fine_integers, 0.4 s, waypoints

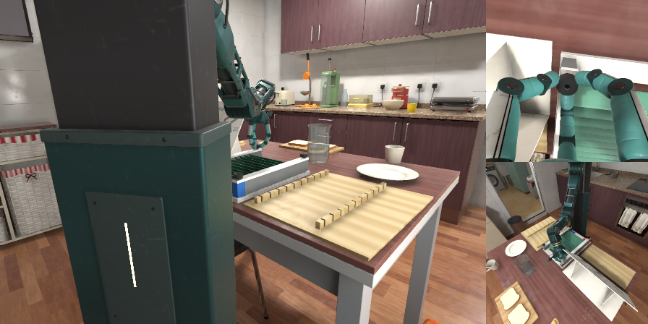R 671 3 89, 5 3 -100, -82 -57 -6, 23, tips 0 -20 152, 18 10 153, -16 9 153. Base. Camera -450 -238 322, 93 25 -26, 26 -97 -2
67143,276,8885,-27367,14333,-480,2263,0,-1999,15248,1761,1016,15268,-1605,926,15348,0,0,0

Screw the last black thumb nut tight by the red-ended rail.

67194,255,9020,-26481,15795,-556,2920,0,-2363,15316,2139,1262,15327,-1895,1078,15428,8,1,-4
